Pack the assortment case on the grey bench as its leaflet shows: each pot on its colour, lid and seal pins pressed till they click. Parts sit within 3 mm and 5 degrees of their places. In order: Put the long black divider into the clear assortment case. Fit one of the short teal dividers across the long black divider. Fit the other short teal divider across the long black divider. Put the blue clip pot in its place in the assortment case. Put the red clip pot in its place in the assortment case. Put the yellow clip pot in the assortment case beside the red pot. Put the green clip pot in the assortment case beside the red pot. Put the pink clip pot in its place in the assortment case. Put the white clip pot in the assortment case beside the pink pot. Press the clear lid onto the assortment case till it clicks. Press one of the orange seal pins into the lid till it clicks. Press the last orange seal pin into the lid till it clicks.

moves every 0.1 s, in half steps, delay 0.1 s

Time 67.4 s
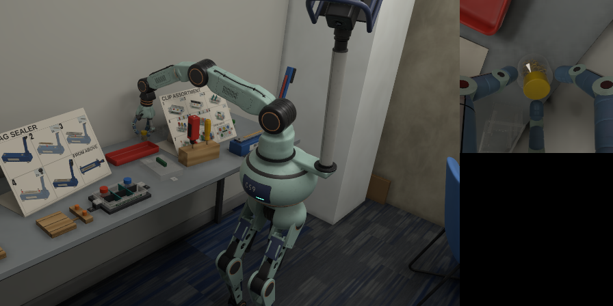C525 R407713753491599508425488565048t500468646i528516647m473516647e480619702

Rt500504500i496497500m504497500
hold
Rt500504500i496497500m504497500
Rt500504500i495498500m505497500
Rt500504500i495498500
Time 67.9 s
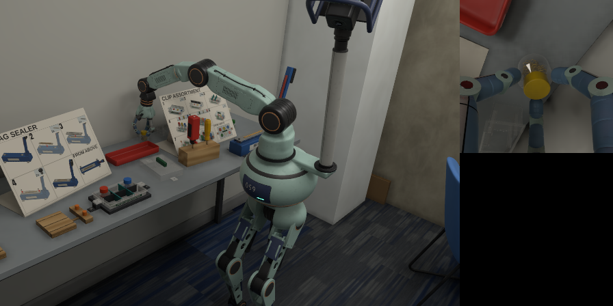C525 R407713753491599508425488565038t500472646i524513647m477513647e480619702

Rt500504500i495498500m505497500
Rt500504500i496497500m505497500
Rt500504500i496497500m505497500
Rt500504500i500500499m500500499
Rt500505498i492496496m508496496
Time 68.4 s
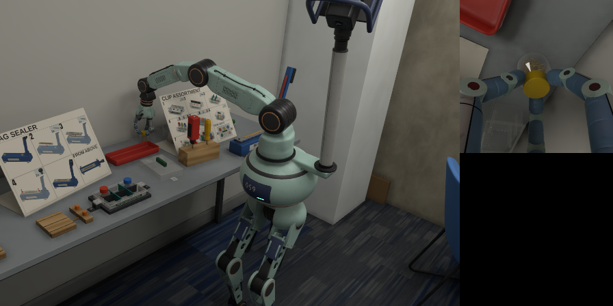C525 R407713753491599508425488565028t500478647i519511647m481510647e480619702

Rt500511495i484491492m516491492
Rt500515492i478487488m522487487
Ri479488488m521488488
hold
Ri480489489
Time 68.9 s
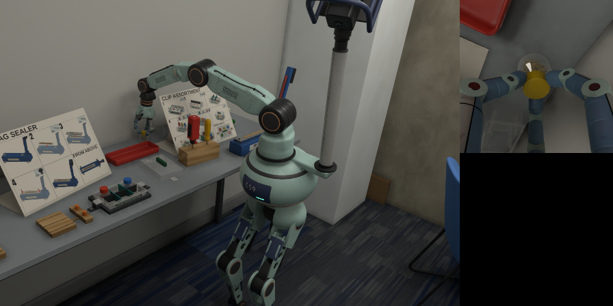C525 R407713753491599508425488565025t500479646i518510646m483509646e480619702

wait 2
R498488500
R498474493
R495466472
R490464448
R487462420500502500500
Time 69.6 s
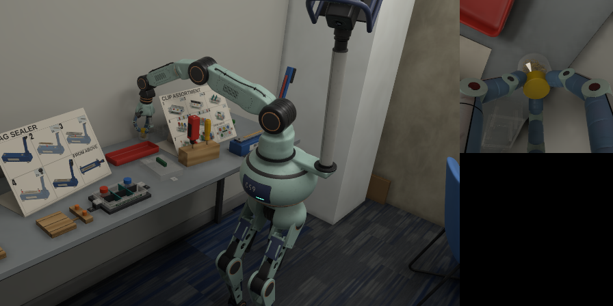C525 R407708749491599508425488565025t500479646i518510646m483509646e480613698

R484460399
R486464385500502500500
R491472378
R496480375
R497486373
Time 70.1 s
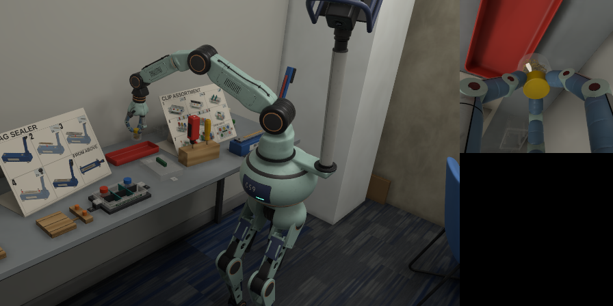C525 R403699720490599509426487566025t500479646i518510646m483509646e480597680

R501490374498502500500
R501494374m521490489
R503496375
R503498375
R503498373
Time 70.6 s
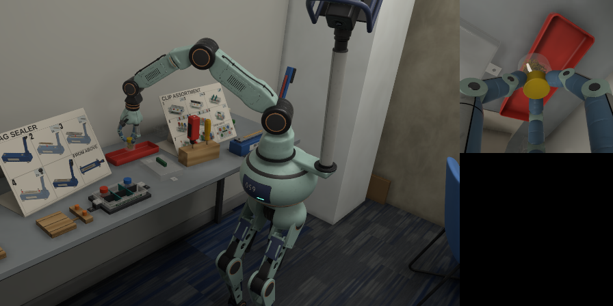C525 R404697688490599509427487567025t500479646i518510646m483510646e482590665

R503498373
R503498373500498500500
R503498373
R504498375
R504496375498498500500
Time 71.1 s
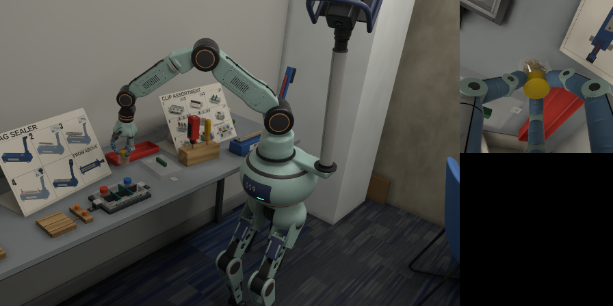C525 R405696650490599509427487567025t500479646i518510646m483510646e484588645

R504494377
R504494386
R502498408498498500500
R502504433
R501512463
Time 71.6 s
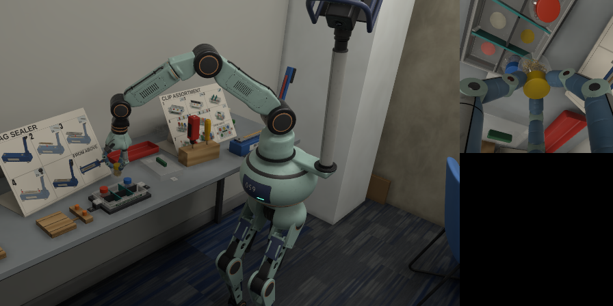C525 R406695621490599508425487565025t500479646i518510646m483510646e485591632

R499518487500500500500
R499514498
hold
hold
hold
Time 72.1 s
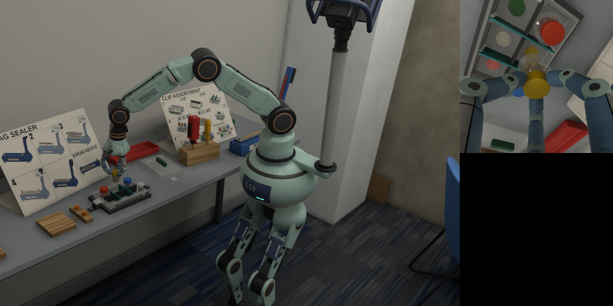C525 R406698617491599508425487565025t500479646i518510646m483510646e484593631

R499516504499500498500
R497532503499498498500
R497540503
R500542502
R502538500
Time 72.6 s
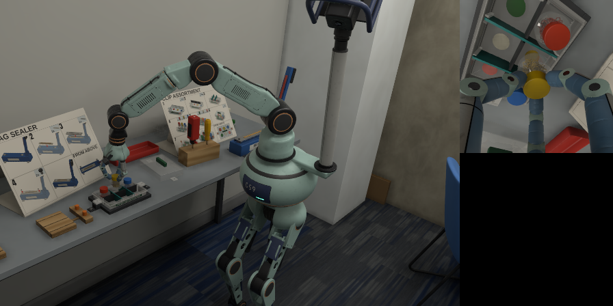C525 R406706618492599508425489565025t500479646i518510646m483510646e482597631

R500532498i479490489
R500526500
R500520500
R500512500
hold
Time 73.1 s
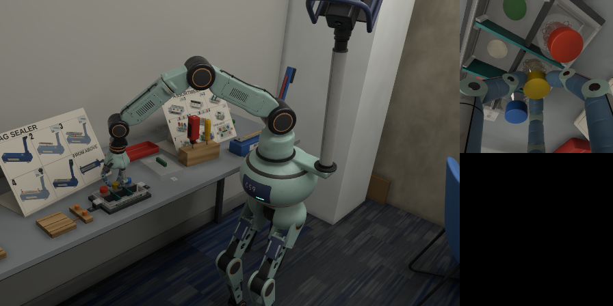C525 R406712618492599508425489565025t500480646i518511646m483510646e480600630

hold
R500502500t500507497i489494495m511495495
Rt500499500i499500500m501500500
Rt500498500i502501500m498501500
R500496500t500496500i503502500m497502500
R500478500t500490500i508505500m491506500
R501458502i508505500m491505500
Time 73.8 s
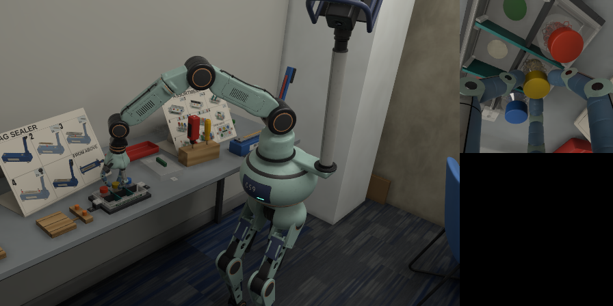C525 R406710618492599508425489565035t500474646i522513646m478512647e480599631

R505454514498504500500t500495501i506503500m494504500
R509458529498506500500
R516458558498512500500m499500500
R526454585498518501500
R532454603496520501500t500499500
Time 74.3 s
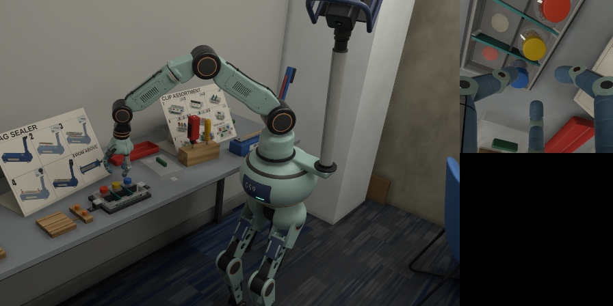C525 R409698630491599506431490572048t500469647i528516647m472516647e486588638

R536454612496522501500
R539456615496520499500
R541456615496518499500
R543458616498518500500
R545460616498516500500
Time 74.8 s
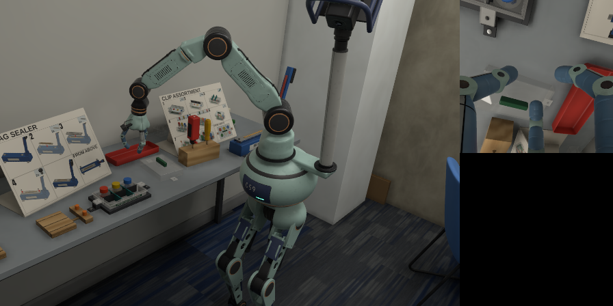C525 R420686661491600503445492583048t500468647i528516647m472516647e496574652

R547462615498514500500
R547462615498512500500
R548464613499510498500
R550466612499508498500
R558470614
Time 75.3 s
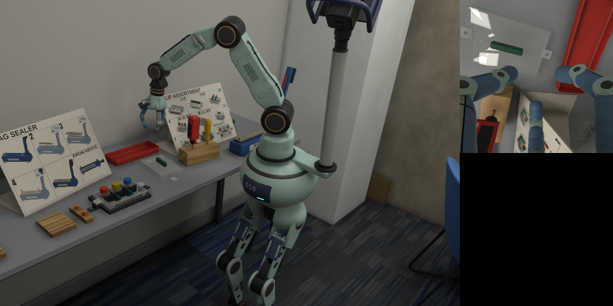C525 R433676693492600501454495589048t500468647i528516647m472516647e506567664

R563472613500502500500
R567478610500498500500
R570482606500494498500
R575486605500490498500
R578490602500486498500
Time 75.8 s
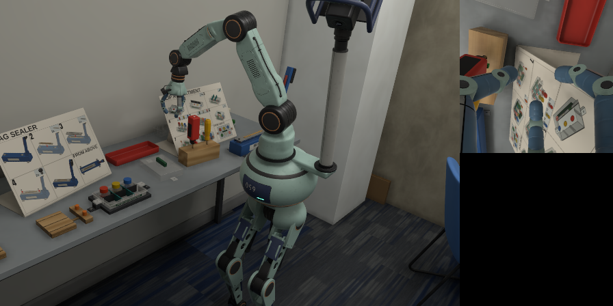C525 R452670722491600500451496587048t500468647i528516647m472516647e515563675

R582494601500482498500
R585500598500478498500
R587504596502474500500
R588506594502472500500
R590508595502470499500
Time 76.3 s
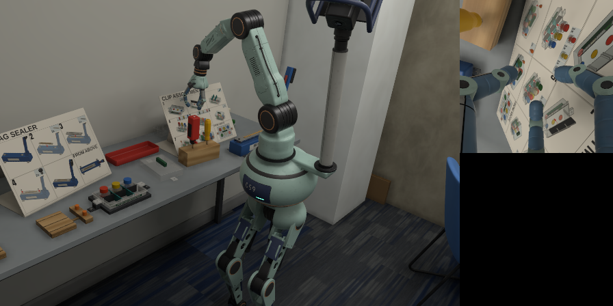C525 R475670749491600498434496575048t500468647i528516647m472516647e522563688

R588510594502466499500
R588516592502462499500
R592520593502460500500
R593524591504456501500
R591528589504450501500
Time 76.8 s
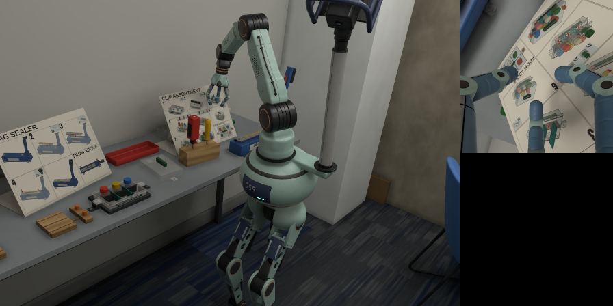C525 R500674774491600496412494546048t500468647i528516647m472516647e529569705

R587534590504444501500
R580540590504440501500
R569548587505436503500
R552552581505434503500
R527556573505434503500
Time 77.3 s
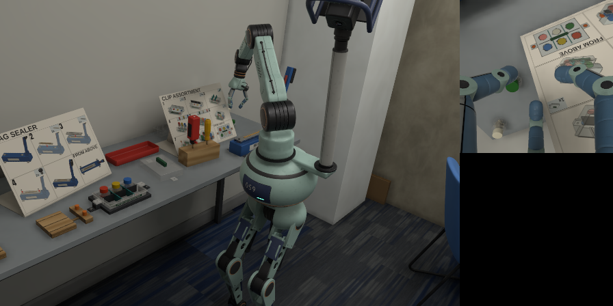C525 R520685798491599493401491491048t500468647i528516647m472516647e537584726

R508560568505432503500
R489562561505432503500
R478562554505434505500
R475556543503442505500
R477548533503454505500
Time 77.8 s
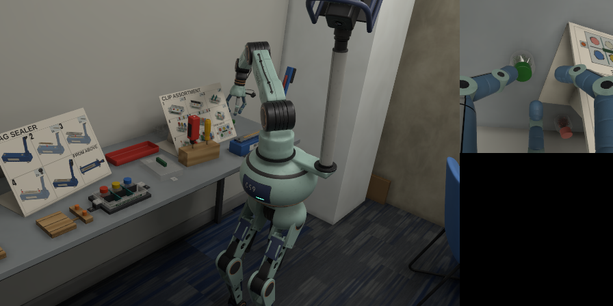C525 R519701814492599490425488436048t500468647i528516647m472516647e537606740

R484538521503470503500
R491528510504486501500
R495514503502496500500
hold
hold
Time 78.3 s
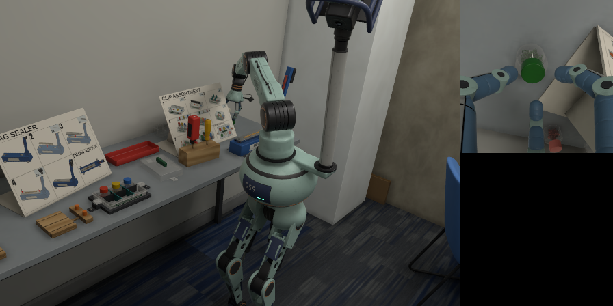C525 R517707817492599490435488425048t500468647i528516647m472516647e536613743

R506512501t500505500i496498500m505498500
R512522503502500500500
R510528502t500505500i496498500m505498500
R504526501t500505500i496497500m505497500
R500516500t500505500i496497500m504497500
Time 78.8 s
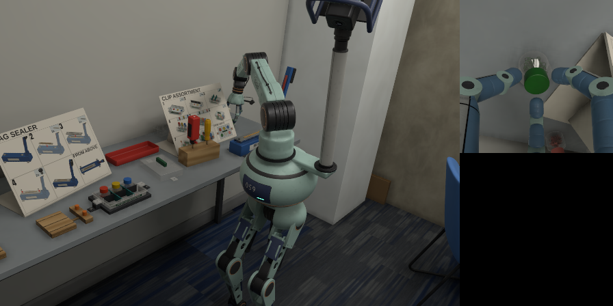C525 R518712817492599491435488425037t500474647i523514647m478513647e537616744

Rt500505500i496497500m504497500
Rt500505500i496498500m505497500
Rt500505500i496498500m505497500
Rt500503499i496498499m504498498
Rt500508496i489494495m511494494
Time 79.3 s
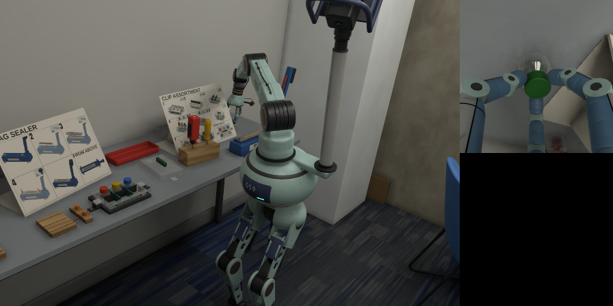C525 R518713817492599491435488425027t500479647i520511647m481511648e536616744

Rt500514493i481489490m519489489
Rt500516492i479488488m520488488
hold
hold
R500486498
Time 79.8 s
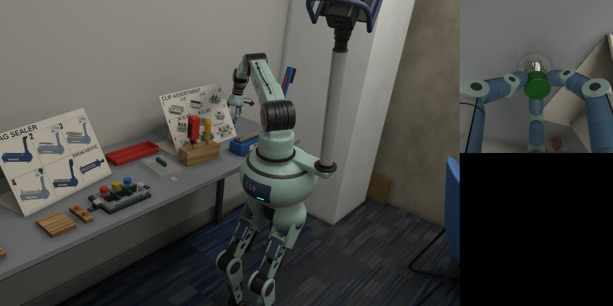C525 R518713817492599491435488425025t500480646i518510646m482510646e536616744

R504472493500502500500
R514458479500508500500
R524448463500516500500
R533432444500524498500
R535420426500528498500
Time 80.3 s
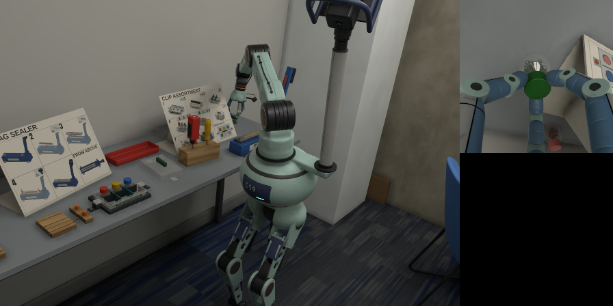C525 R523701809491599493427489433025t500480646i518510646m482510646e539599737

R513422408500528498500
R482430399499526498500
R449448399499520498500
R428462400498514500500
R415474404500510500500
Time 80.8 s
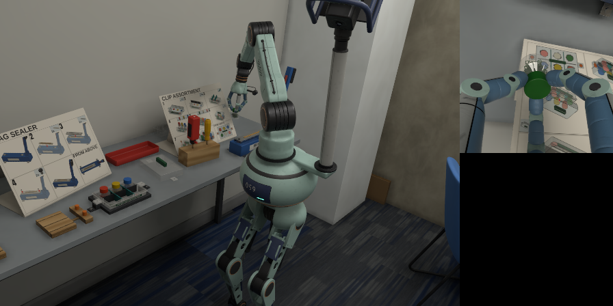C525 R516685783491600496414490450025t500480646i518510646m482510646e535574715

R407480411500508500500
R403486412498506500500
R403490412498506500500
R403492410500506500500
R405492408500506500500
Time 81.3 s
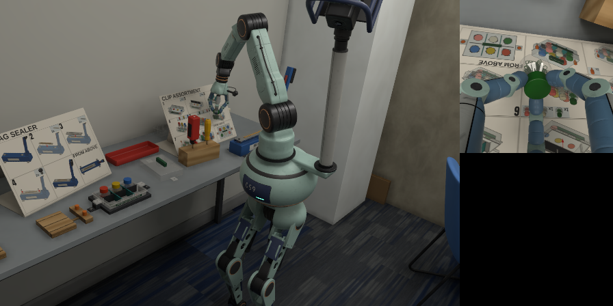C525 R491681758492600498411492456025t500480646i518510646m482510646e524566697

R409494409500508502500
R407498409500510502500
R408500407500510502500
R410500405500510502500
R411502403500510502500
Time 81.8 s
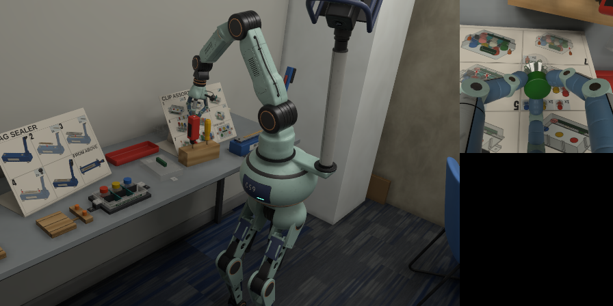C525 R466680733491600500407492464025t500480646i518510646m482510646e516564682

R411504403500510502500
R413506404500512500500
R418508401498512500500
R419508397498514501500
R423508396500516502500
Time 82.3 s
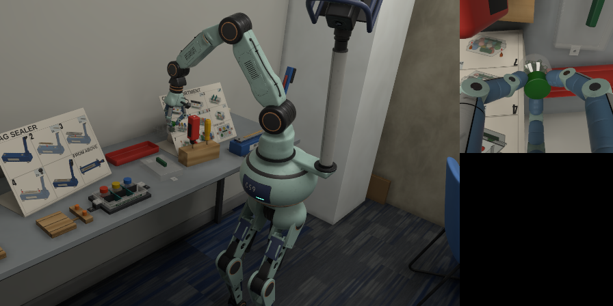C525 R445682709492600501404492473025t500480646i518510646m482510646e509566672

R428508393500518502500
R433510388500520502500
R438512385499524504500
R444514385497526503500
R451514383498528501500
